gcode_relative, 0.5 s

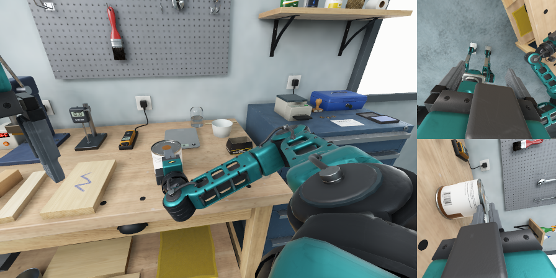R 496 -418 1005, 80 -60 0, 0 0 100, 14. L 341 -61 1205, 0 0 -100, 0 -100 0, 94. Camera 93 -74 1336, 52 -72 -46, -81 -58 0

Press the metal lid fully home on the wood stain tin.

T1 G91 G1 X10.5 Y-8.5 Z2.4
